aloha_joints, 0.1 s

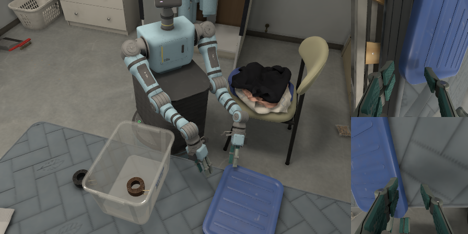R joints 52 -8 50 3 -80 70, 609 -104 103, 37 17 -91, -83 -39 -41, 42. L joints 38 -5 53 22 -58 53, 602 81 37, 52 -40 -76, 65 -40 65, 56. Torso joints 7. Camera 1195 -552 1216, -62 31 -72, 45 89 0
[0.671, -0.085, 0.917, 0.385, -1.017, 0.920, 0.47, 0.908, -0.145, 0.877, 0.050, -1.393, 1.230, 0.35, 0.007]

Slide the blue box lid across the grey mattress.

[0.663, -0.064, 0.865, 0.495, -0.942, 0.821, 0.47, 0.908, -0.145, 0.876, 0.050, -1.393, 1.230, 0.35, 0.007]
